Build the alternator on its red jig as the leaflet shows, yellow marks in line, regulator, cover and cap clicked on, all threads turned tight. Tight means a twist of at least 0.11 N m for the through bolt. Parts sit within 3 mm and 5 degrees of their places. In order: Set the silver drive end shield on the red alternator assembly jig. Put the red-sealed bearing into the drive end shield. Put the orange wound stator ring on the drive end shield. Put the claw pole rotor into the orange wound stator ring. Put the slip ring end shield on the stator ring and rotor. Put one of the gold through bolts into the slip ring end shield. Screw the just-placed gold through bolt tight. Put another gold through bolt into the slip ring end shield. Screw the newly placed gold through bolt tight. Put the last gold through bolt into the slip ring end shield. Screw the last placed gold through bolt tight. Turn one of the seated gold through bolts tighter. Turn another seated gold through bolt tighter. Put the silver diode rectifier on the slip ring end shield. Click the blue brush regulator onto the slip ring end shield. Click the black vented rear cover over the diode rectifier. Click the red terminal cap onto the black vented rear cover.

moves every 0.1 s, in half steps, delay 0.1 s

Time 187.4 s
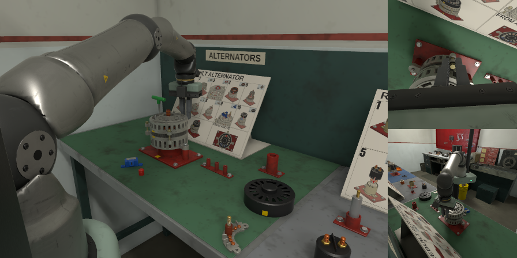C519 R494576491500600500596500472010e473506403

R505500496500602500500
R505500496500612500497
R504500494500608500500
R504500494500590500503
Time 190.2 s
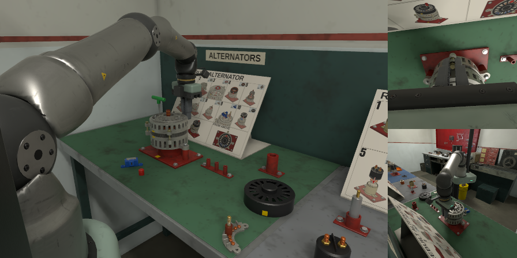C519 R495576490500600500551500414009e472504403

R501500497500516500500
R499500503500436500503
R496500506500398500500
R494500507500388500500
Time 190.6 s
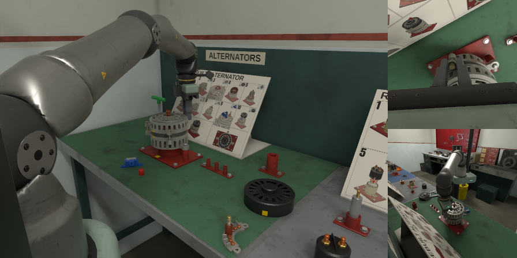C519 R495576490500600500548500412015e472504403

R495500504500392500500
R496500501500412500493
R498500501500484500500
R504500499500562500500
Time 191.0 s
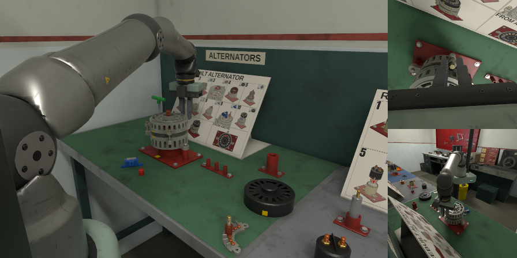C519 R494576491500600500596500472015e474505403

R506500498500602500500
R505498496500612500500
R504498494500608500500
R502498495500590500500
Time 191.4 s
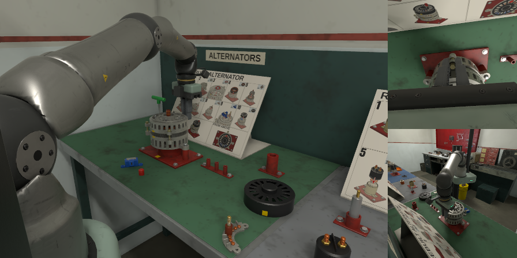C519 R495576490500600500551500414010e472504403

R501498497500516500500
R499500503500436500505
R497500503500398500500
R495500504500390500500
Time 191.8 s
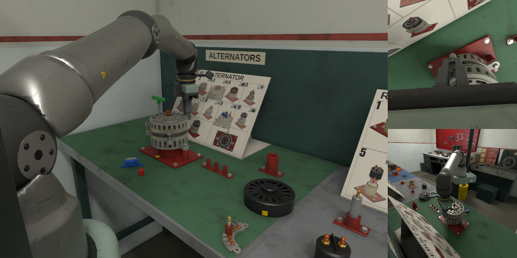C519 R495576490500600500548501412012e472504403

R495500504500400500500
R497500503500420500500
R498500501500454500500
R498500501
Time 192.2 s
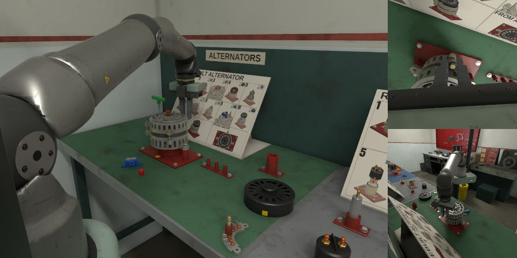C519 R494576491499600500595501468015e474506403

hold
hold
R502500499499534498493
R504500499499570498500
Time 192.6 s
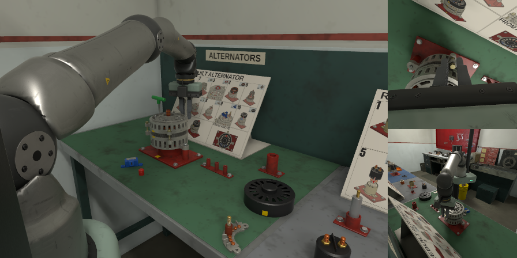C519 R494576491499600500597501474015e474506403

R505500496500592500500
R504500494500606500500
R504500494500608500497
R502500495500590500510
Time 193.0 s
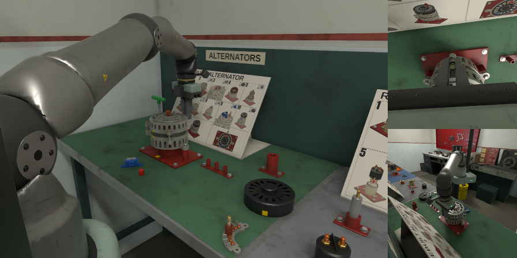C519 R495576490500600500560500420010e472505403

R501500497500516500500
R499500503500438500500
R498500505500400500500
R494500507500388500500
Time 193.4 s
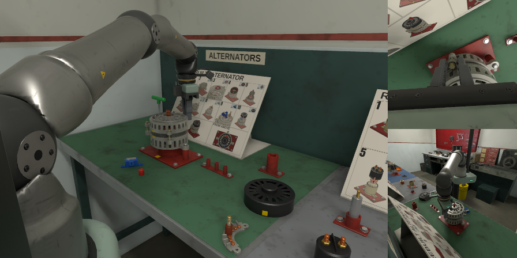C519 R495576490500600500548500412020e472504403

R495500504500392500500
R497500503500410500480
R498500501500480500500
R502500499500552500500
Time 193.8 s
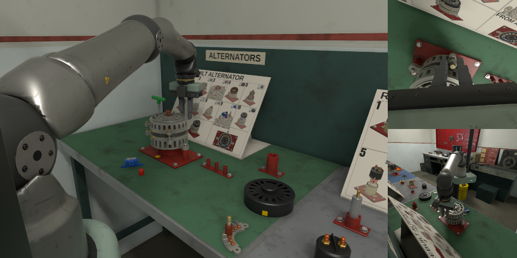C519 R494576491500600500596500472010e474506403

R504500499500576500500
R503500497500568500500
R501500497500540500500
hold
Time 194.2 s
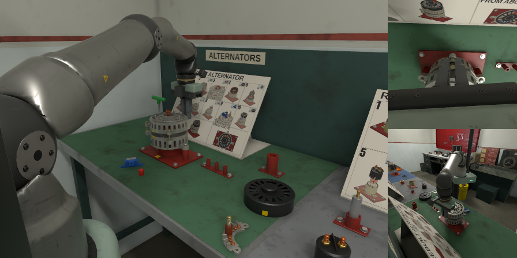C519 R494576490500600500575500433009e473505403

hold
R500500500500502500510
R500500500500502500506
hold
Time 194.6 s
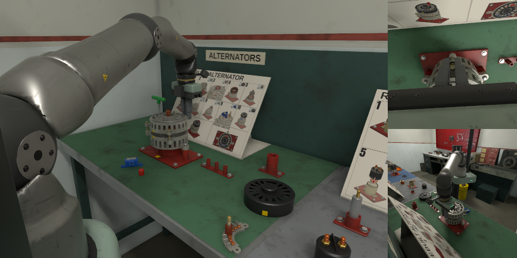C519 R494576490500600500571500429017e473505403

hold
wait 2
R498500501500474500500
R496500501500446500500
R496500501500426500500
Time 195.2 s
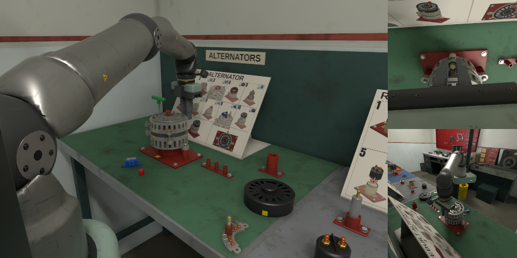C519 R494576490500600500576500435015e473505403

R496500501500422500485
R498500501500482500500
R502500499500552500500
R504500499500576500500
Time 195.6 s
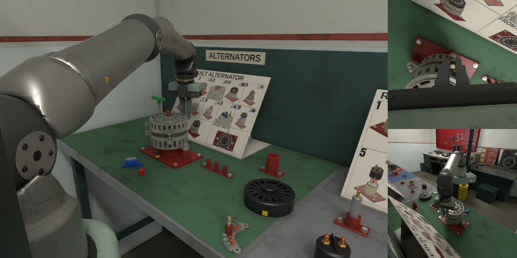C519 R494576491500600500595500469010e473506403

R504500499500568500500
R502500499500540500500
hold
hold
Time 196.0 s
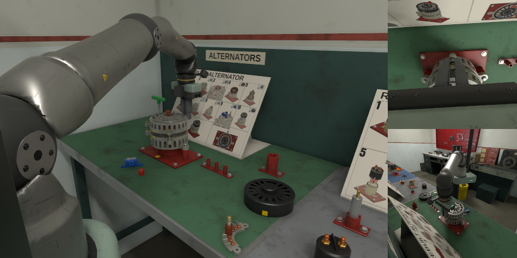C519 R494576490500600500572500430009e473505403

R500500500500502500510
R500500500500502500506
hold
hold
hold
